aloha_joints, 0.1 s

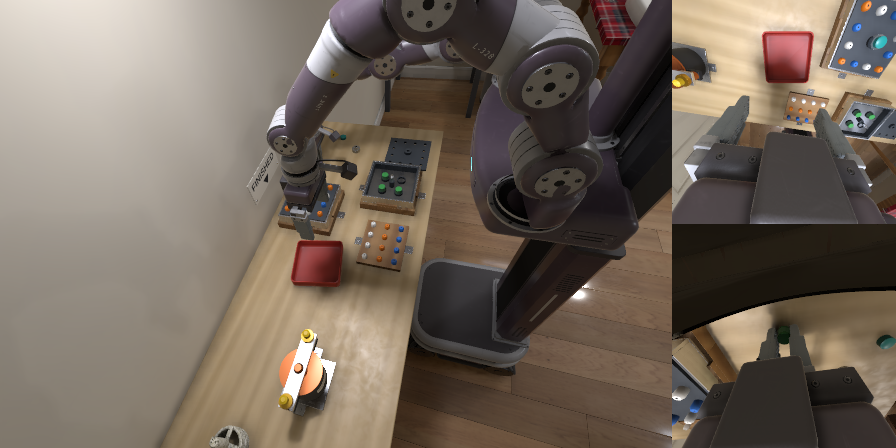R joints -5 89 4 35 0 52 6, 613 -139 23, 1 0 -100, -1 -100 0, 19. L joints 7 24 21 96 0 39 -7, 457 238 244, 0 0 -100, 0 -100 0, 94. Torso joints 800. Base. Camera 226 624 800, 26 -54 -80, -95 -27 -12
[0.123, 0.412, 0.370, 1.680, 0.001, 0.681, -0.123, 1.00, -0.091, 1.554, 0.063, 0.607, -0.006, 0.909, 0.106, 0.20, 0.800, 0.000, 0.000, 0.000]

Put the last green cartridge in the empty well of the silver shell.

[0.123, 0.412, 0.370, 1.680, 0.001, 0.681, -0.123, 1.00, -0.090, 1.542, 0.072, 0.621, -0.007, 0.899, 0.104, 0.00, 0.800, 0.000, 0.000, 0.000]
